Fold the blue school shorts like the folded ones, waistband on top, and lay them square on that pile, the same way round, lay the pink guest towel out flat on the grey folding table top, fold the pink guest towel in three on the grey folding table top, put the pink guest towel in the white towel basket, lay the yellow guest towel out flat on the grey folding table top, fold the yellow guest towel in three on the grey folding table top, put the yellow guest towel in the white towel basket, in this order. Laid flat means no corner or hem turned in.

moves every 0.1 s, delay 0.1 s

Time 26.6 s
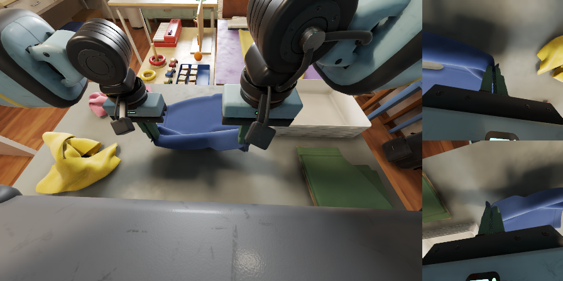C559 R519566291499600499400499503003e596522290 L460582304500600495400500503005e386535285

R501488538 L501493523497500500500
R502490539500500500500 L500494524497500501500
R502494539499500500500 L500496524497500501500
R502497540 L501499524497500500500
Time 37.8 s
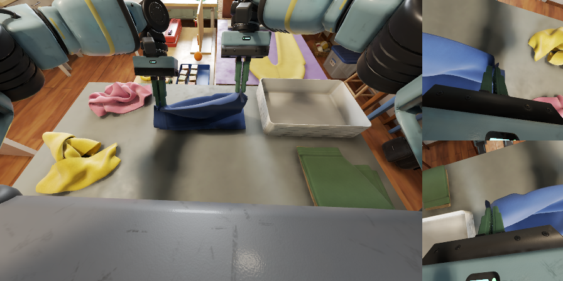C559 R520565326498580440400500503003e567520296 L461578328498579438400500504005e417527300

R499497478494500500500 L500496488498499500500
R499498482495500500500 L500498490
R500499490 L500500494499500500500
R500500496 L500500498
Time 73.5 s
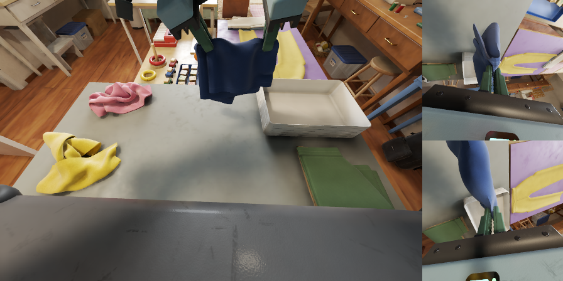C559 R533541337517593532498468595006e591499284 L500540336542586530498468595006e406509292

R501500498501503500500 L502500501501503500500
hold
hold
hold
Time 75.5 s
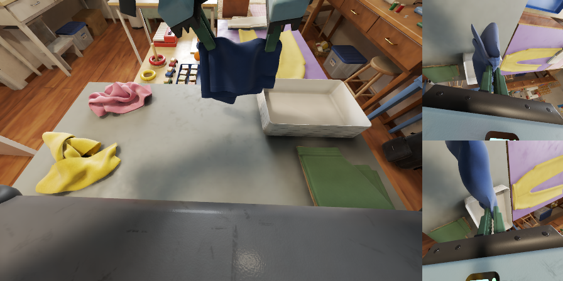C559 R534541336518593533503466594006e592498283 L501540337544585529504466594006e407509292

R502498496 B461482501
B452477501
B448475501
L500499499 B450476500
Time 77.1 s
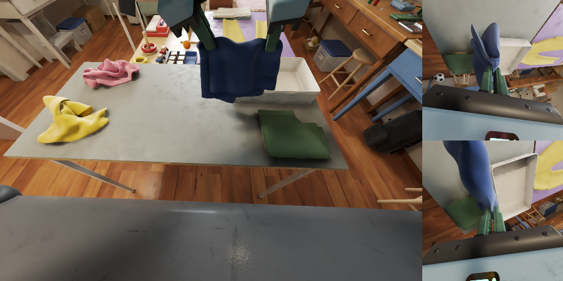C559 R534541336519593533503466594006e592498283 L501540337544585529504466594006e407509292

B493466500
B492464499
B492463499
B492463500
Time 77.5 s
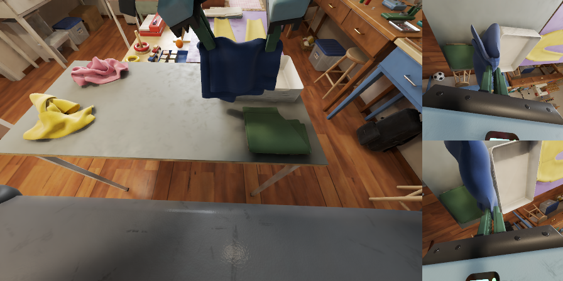C559 R534541336518593533503466594006e592498283 L501540337544585529504466594006e407509292

B492464500
B492465500
B492466499
L500500500 B493468499
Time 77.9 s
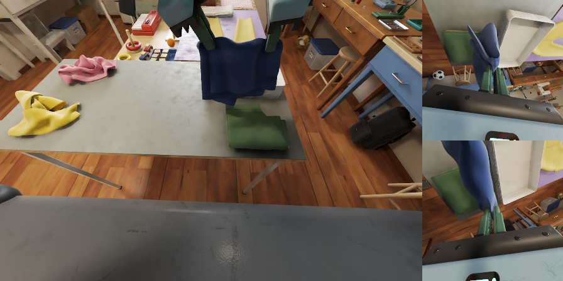C559 R534541336518593533503466594006e592498283 L500540337544585529504466594006e407509292

B494472500
B495475500
B496479500
B497484500
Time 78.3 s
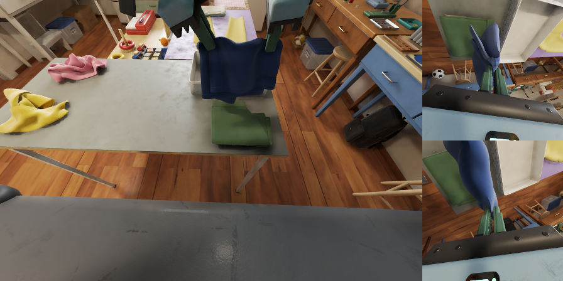C559 R534541336518593533503466594006e592498283 L501540337543585529504466594006e407509292

B497489500
B498494500
hold
hold
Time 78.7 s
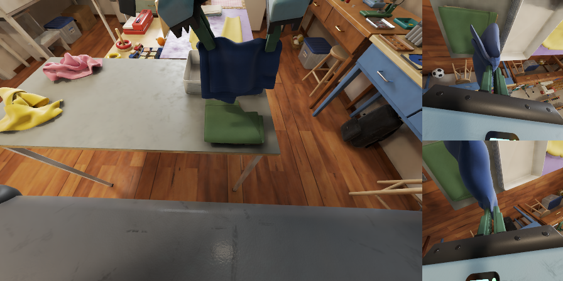C559 R534541336518593533503466594006e592498283 L500540337543585529504466594006e406509292

hold
hold
hold
hold
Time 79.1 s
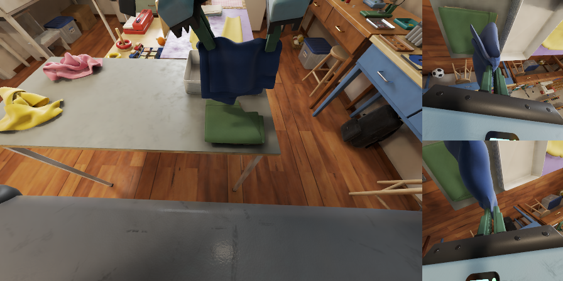C559 R534541336518593533503466594006e592498283 L501540337544585529504466594006e407509292

hold
hold
hold
hold
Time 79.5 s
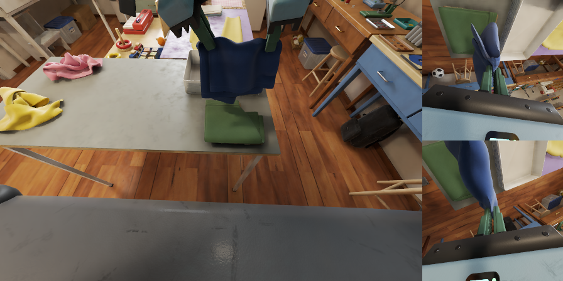C559 R534541336518593533503466594006e592498283 L501540337544585529504466594006e407509292

hold
R500502504503500500500 L500502504503500500500
R500504509507500500500 L500504509507500500500
R500505513509500500500 L500505513509500500500
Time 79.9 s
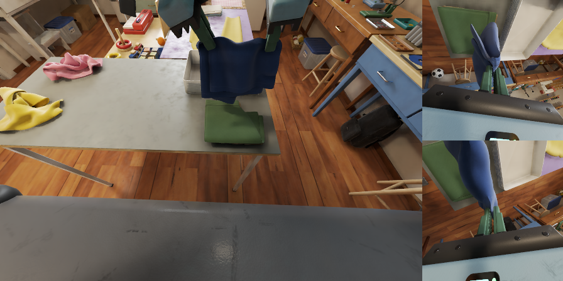C559 R534541337518592534503465593006e592499283 L501540338544585531503464593006e407510292

R500506514510500500500 L500506514510500500500
R500507515510500499500 L500507515510500499500
R500507516511500499500 L500507515511500499500
R500506516512500500500 L500507516512500500500
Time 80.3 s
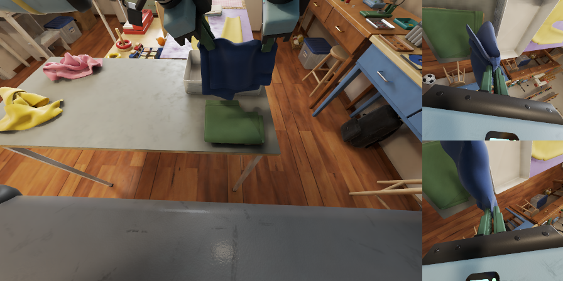C559 R534544343519586547503452588006e593500284 L501543344544579542503452587006e406512292

R501506516512500500500 L500507516511500500500
R500506515511500500500 L500506515511500499500
R500507514510500500500 L500506514510500499500e498503500
R500506513510500500500 L499506513509500500500
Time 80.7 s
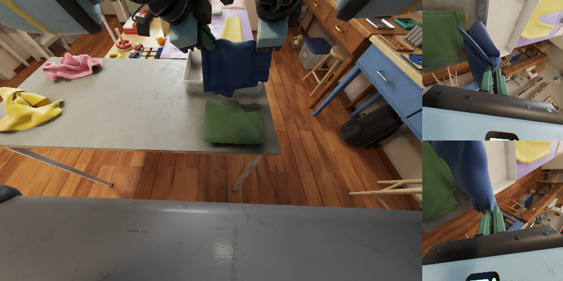C559 R534547350519577561503438578006e593502284 L501545351544571555503438578006e404514293

R500504511508500500500 L500504510508500500500
R500502506505500500500 L500502506505500500500
hold
L500500500
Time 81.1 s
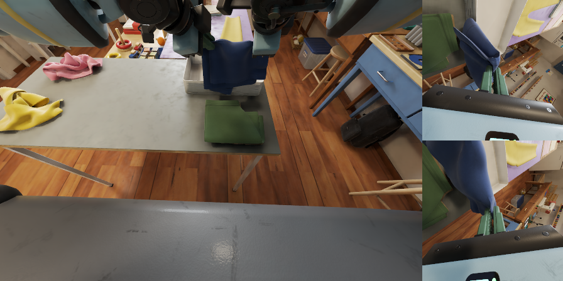C559 R534549354519570569503429571006e594504285 L501547355544564562503430571006e404515293

hold
hold
hold
hold
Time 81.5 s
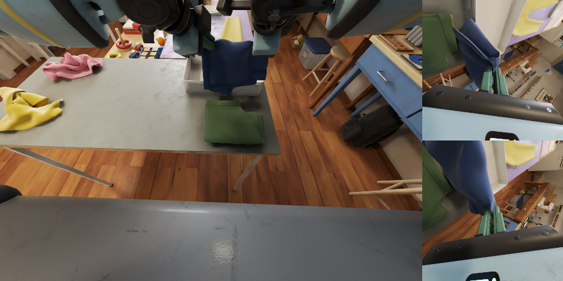C559 R534549354519570569503429571006e594504285 L501547355544564563503429571006e404516293

hold
hold
hold
hold
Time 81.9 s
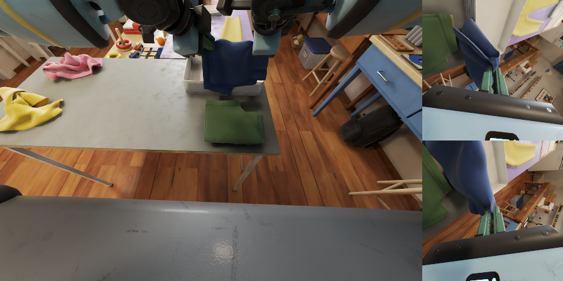C559 R534548354519570569503429571006e594504285 L501547355544564562503429571006e404516293

hold
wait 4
R500506498 L500506498
R500513495500500499500 L500512495
R500518493 L499517493
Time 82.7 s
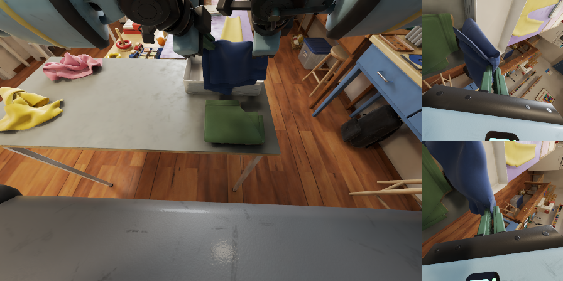C559 R533549354519570569503429571006e594504285 L501548355544564563503429571006e404516293

R499518492e500502501 L499518491
R500519490 L499520489
R500519488 L500520488
R500521486 L500521487500500500490
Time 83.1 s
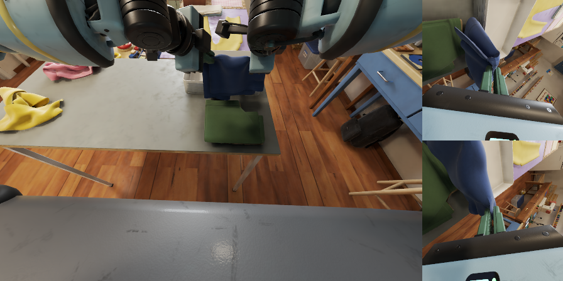C559 R533557350520570569502429571006e594506286 L500556351544564563503429571006e402520293

R499521485 L500521485e496509500
R499520484 L499520483e495506499
R500519483 L499519482
R500518483 L499517483
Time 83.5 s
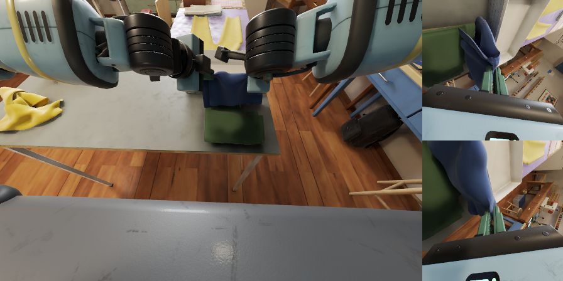C559 R533566344520570569502429571006e595510287 L500565345544564563502429571005e401524293

R499516483 L500517483
R499515483 L500515483
R499513484 L499513483
R500511485 L499512484
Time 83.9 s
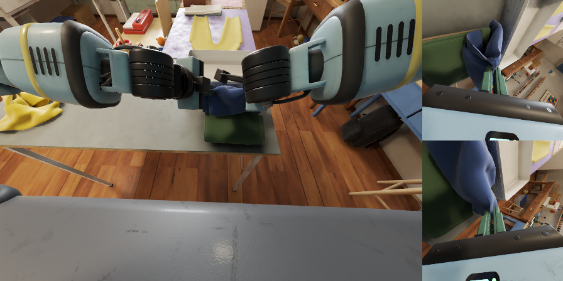C559 R533574336520570569502429571006e595513288 L500572337544564563502429570005e400528293

R500509487 L500510487
R500506492 L500506492
hold
hold
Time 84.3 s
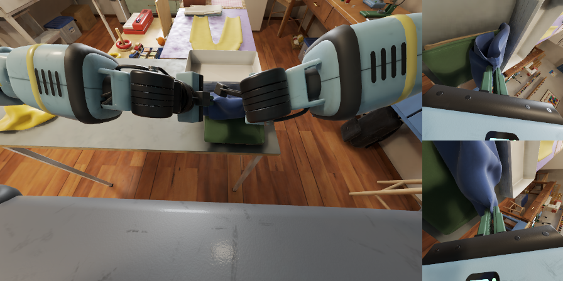C559 R533577331520570569502429571006e595514289 L500576332544564563502429570005e399531293

hold
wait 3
R499504495 L500503495
R499508490 L500507490
R499510487e497501502 L500510487
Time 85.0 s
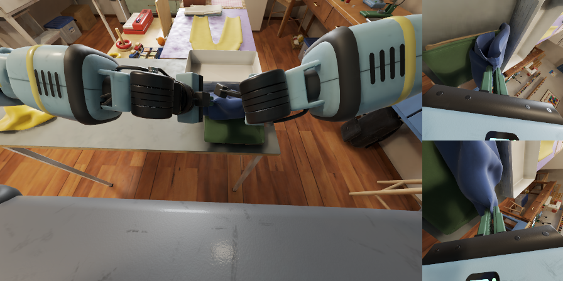C559 R533578330520570569502429571006e595515289 L500577331544564563502429570005e399532293

R500511486 L500511485
R500512485 L499512484
R499513484 L499513483499500500500e500507500
R499513483500501500500 L500513483e501507501
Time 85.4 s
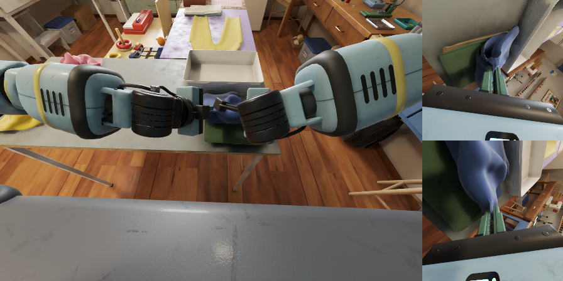C559 R533583324520570569502429571006e594516290 L500582325544564563502429570005e399536294

R500513483501501500500 L500513483e502510501
R500513483501500500500 L500513483501500500500e502512501
R499511484 L500511484e503510501
R500511486501500500500 L500511485501500500500e503508502
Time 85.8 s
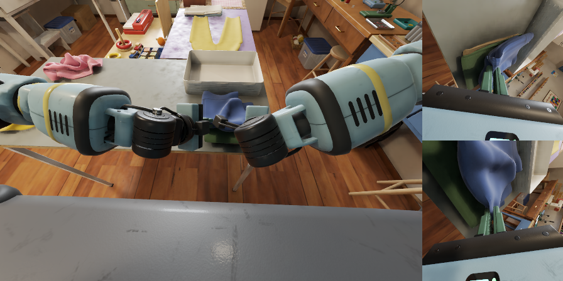C559 R532589317520569569502429570006e591520292 L500588318544564563502429570005e400540294

R500509489 L500508489e502508501
R500504494 L500505494
R500501498
L500500499
